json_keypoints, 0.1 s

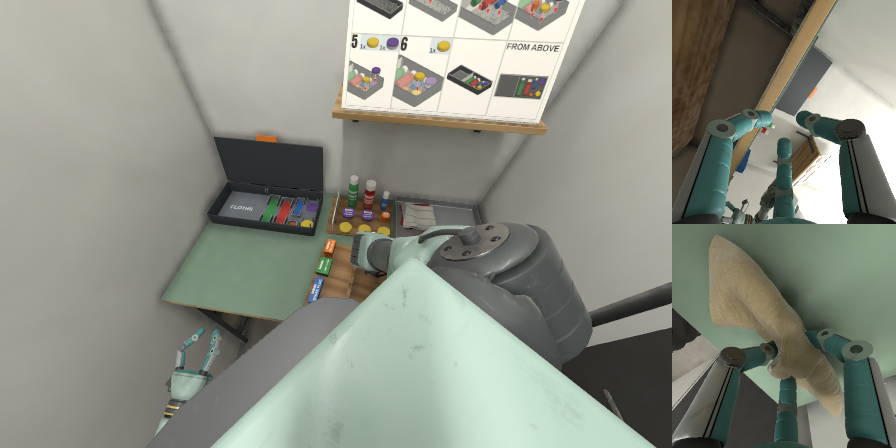R 8 -463 838, -2 2 -100, -40 -92 -1, 17, tips 0 -10 146, 29 15 145, 3 5 143. L 439 111 812, 66 -75 0, 66 58 49, 33, tips 0 25 147, 21 -12 147, -22 -12 147. Base. Head -42 52. Camera 79 -51 1539, 46 -41 -79, -67 -74 0
{"right": {"points": [10.0, -465.4, 958.3, 15.0, -445.8, 838.7, 0.3, -479.2, 838.1], "thumb": [0.0, -10.5, 145.5], "index": [28.8, 14.5, 144.8], "middle": [3.2, 5.1, 142.6]}, "left": {"points": [359.8, 201.1, 812.0, 456.6, 126.5, 825.0, 421.6, 95.6, 799.0], "thumb": [0.0, 24.7, 146.8], "index": [21.3, -12.3, 146.8], "middle": [-21.6, -12.1, 147.1]}, "base": [0.0, 0.0, 0.000], "head": [-0.733, 0.908]}

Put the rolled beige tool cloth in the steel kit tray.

{"right": {"points": [10.3, -465.5, 960.8, 14.6, -446.8, 841.2, 1.0, -477.7, 840.6], "thumb": [0.0, 13.2, 130.6], "index": [2.6, 1.6, 132.6], "middle": [25.2, -14.8, 120.6]}, "left": {"points": [359.8, 201.2, 811.9, 456.6, 126.6, 825.0, 421.5, 95.7, 799.0], "thumb": [0.0, 24.8, 146.8], "index": [21.4, -12.3, 146.8], "middle": [-21.8, -12.1, 147.1]}, "base": [0.0, -0.2, 0.000]}
